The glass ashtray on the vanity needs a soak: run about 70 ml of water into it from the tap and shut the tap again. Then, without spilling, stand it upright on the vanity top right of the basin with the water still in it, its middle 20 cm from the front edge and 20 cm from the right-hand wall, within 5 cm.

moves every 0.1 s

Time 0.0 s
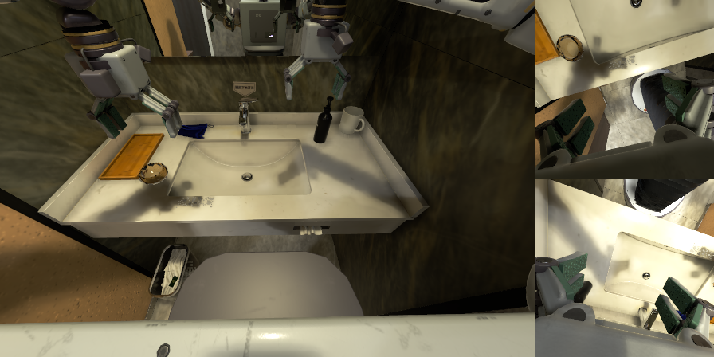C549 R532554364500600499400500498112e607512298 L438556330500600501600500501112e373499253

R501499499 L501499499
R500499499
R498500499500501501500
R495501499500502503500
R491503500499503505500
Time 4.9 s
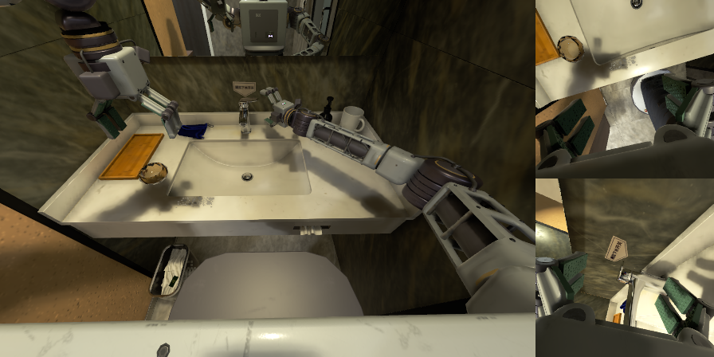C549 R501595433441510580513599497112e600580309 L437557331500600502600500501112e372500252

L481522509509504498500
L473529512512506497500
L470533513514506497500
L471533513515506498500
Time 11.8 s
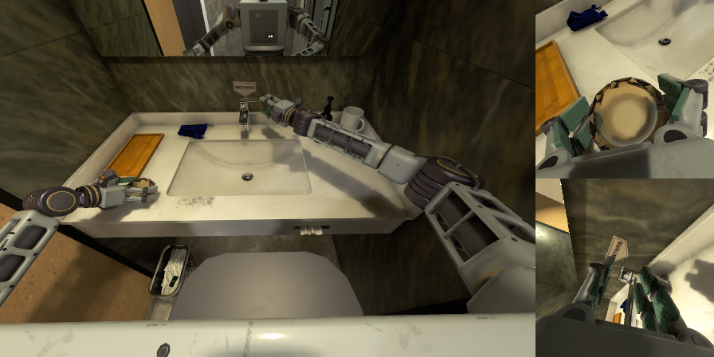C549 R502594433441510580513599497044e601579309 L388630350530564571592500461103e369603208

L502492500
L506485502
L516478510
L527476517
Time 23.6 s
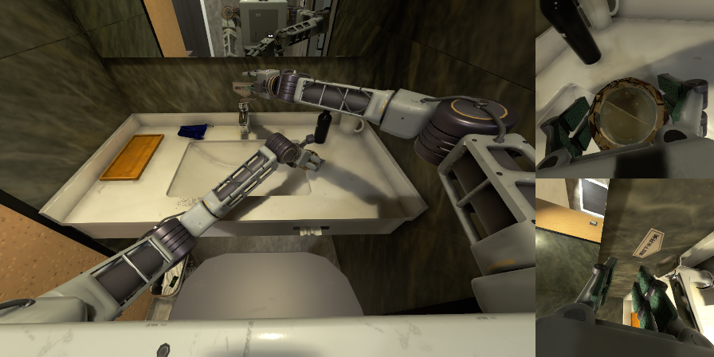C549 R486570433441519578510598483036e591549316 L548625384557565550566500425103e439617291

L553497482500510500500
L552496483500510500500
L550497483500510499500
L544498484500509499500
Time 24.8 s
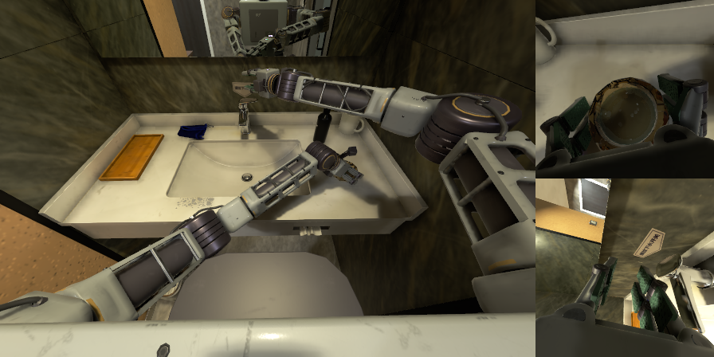C549 R486569433441519578510598483036e591547316 L582631373567565537548500412104e462609293

hold
hold
L498499499
hold
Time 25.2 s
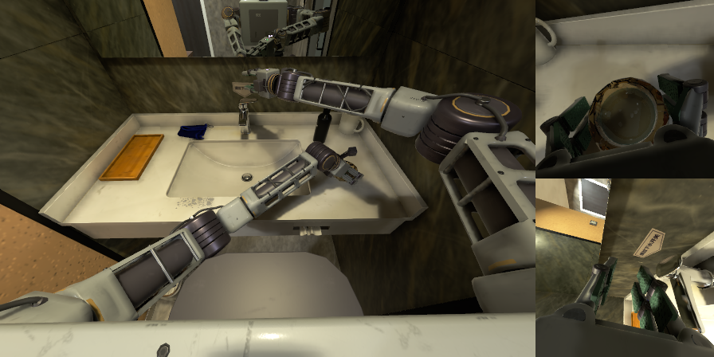C549 R486569433441519578510598483036e591548316 L582631373567565537548500412104e462610293

hold
hold
hold
R497499498
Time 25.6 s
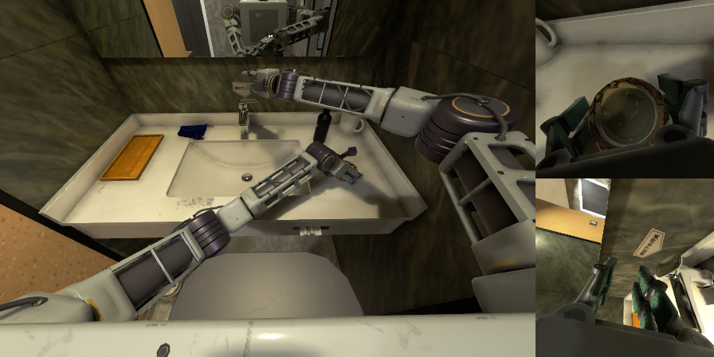C549 R486569433441519578510598483036e591548316 L582631373567565537548500412104e462610293

hold
hold
hold
L499497499500500500500
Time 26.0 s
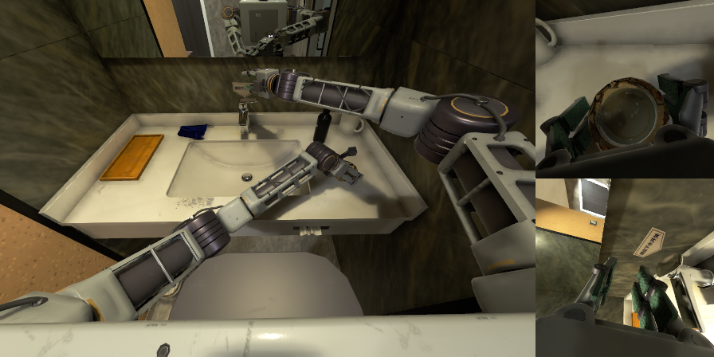C549 R486570433441519578510598483036e590548316 L582631373567565537548500412104e462610293

hold
hold
hold
hold
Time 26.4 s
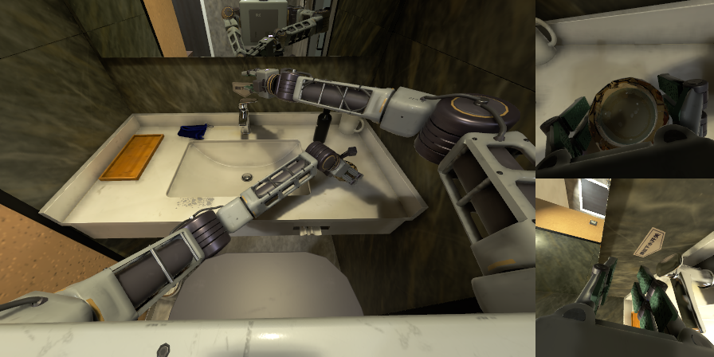C549 R486570433441519578510598483036e590548316 L582631373567565537548500412104e462610293

R499498499
hold
hold
hold
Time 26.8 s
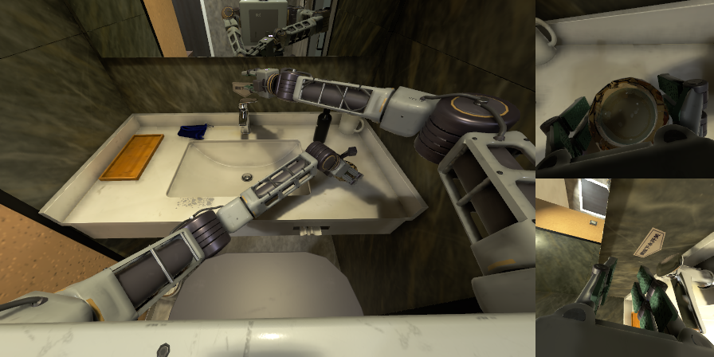C549 R486569433441519578510598483036e590548316 L582631373567565537548500412104e462609293

hold
hold
hold
L499498499500500500510
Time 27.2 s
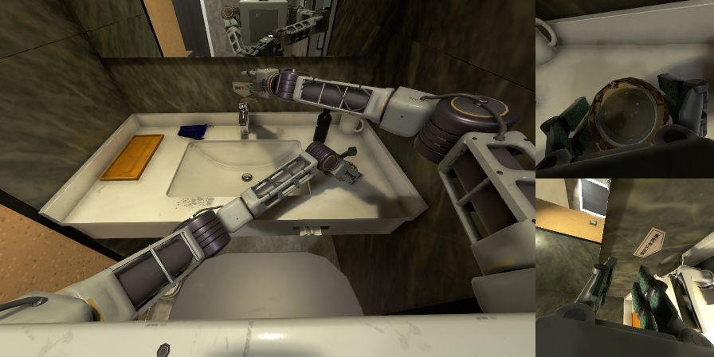C549 R486569433441519578510598483036e590548316 L582631373567565537548500412104e462609293

hold
L498500499
hold
hold
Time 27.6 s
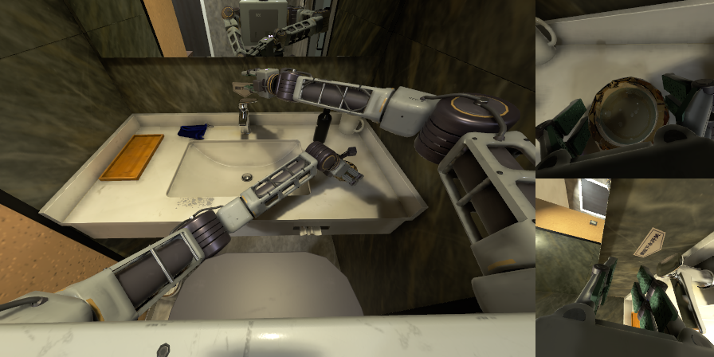C549 R486569433441519578510598483036e590548316 L582631373567565537548500412112e462609293

hold
L499498498500500499500
L496495496
L491491494500500500500
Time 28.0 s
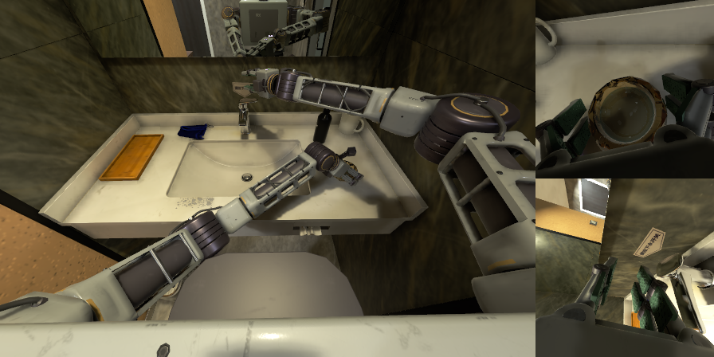C549 R486569433441519578510598483036e590548316 L581630372567564537548500412112e462610293

L482483491
L475476487
L471471484
L471471483
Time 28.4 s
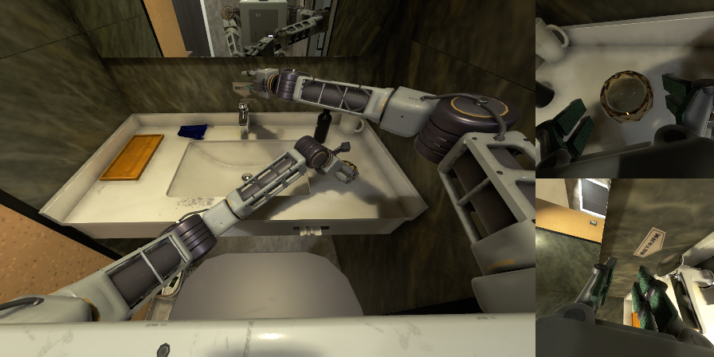C549 R486569433441519578510598483036e590548316 L570620367567564537548500412112e453613292

L477477486
L485484491
L493491495
L497496498
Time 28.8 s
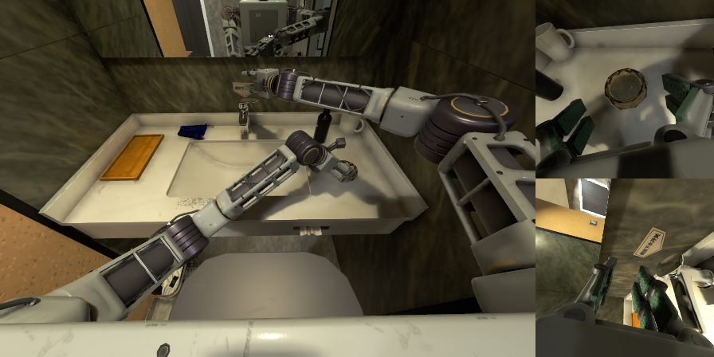C549 R486569434441519578510598483036e590548316 L565615364567564537548500412112e447615292

hold
hold
hold
hold
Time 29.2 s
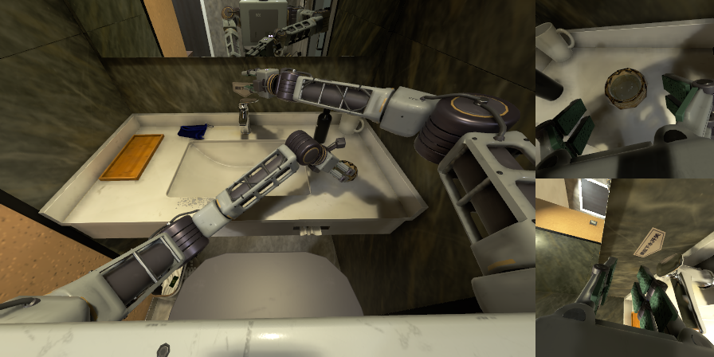C549 R486569433441519578510598483036e590548316 L565615364567565537548500412112e447615292

hold
L498498499
hold
hold
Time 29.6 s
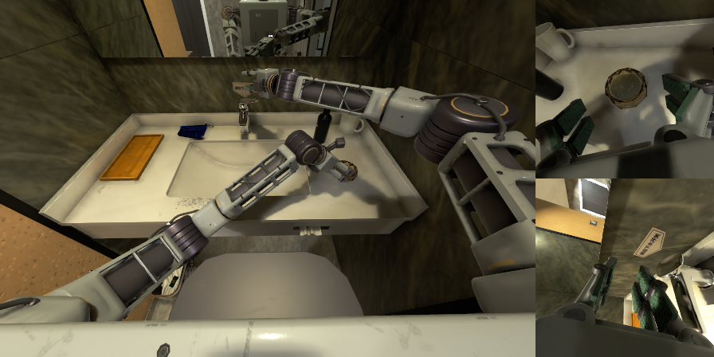C549 R486569433441519578510598483036e590548316 L565615364567565537548500412112e447615292

hold
hold
hold
hold
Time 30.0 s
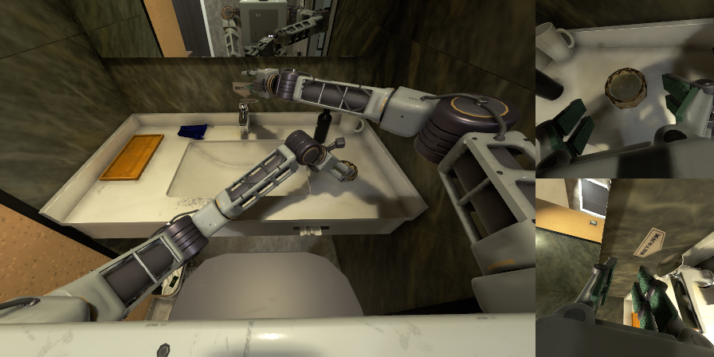C549 R486569433441519578510598483036e590548316 L565615364567565537548500412112e447615292

hold
hold
hold
hold
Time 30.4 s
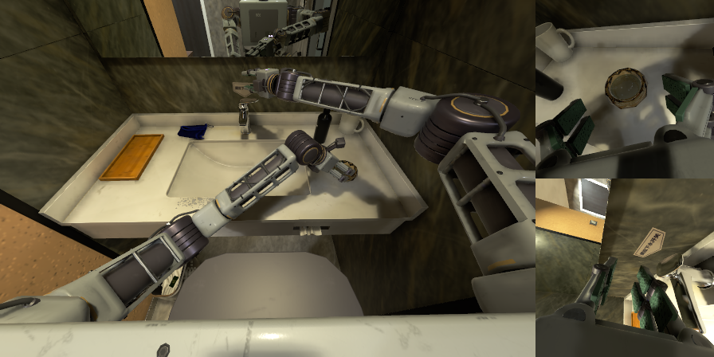C549 R486569433441519578510598483036e590548316 L565615364567565537548500412112e447615292

hold
hold
hold
hold
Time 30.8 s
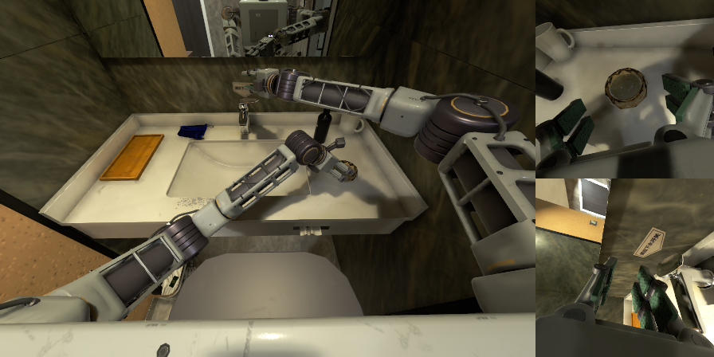C549 R486569433441519578510598483036e590548316 L565615364567565537548500412112e447615292

done
